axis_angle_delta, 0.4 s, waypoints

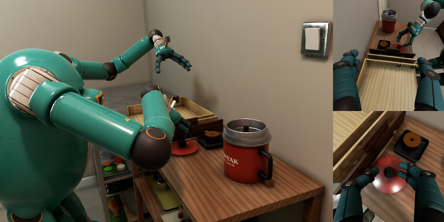R 460 -41 74, 49 41 -77, 65 -76 1, 42, tips 0 -30 145, 12 29 147, -12 29 147. L 520 216 272, 12 -82 -56, -99 -16 2, 126, tips 0 75 145, 12 -74 147, -12 -74 147. Camera 188 -981 479, 22 93 -31, 96 -25 -7

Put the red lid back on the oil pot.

right position: 0.0 0.0 -3.8; gripper: 4.2; thumb: 0.0 0.0 0.0; index: 0.0 0.0 0.0; middle: 0.0 0.0 0.0
left position: 0.0 0.0 0.0; rotation: -0.03 0.13 0.99 0.1
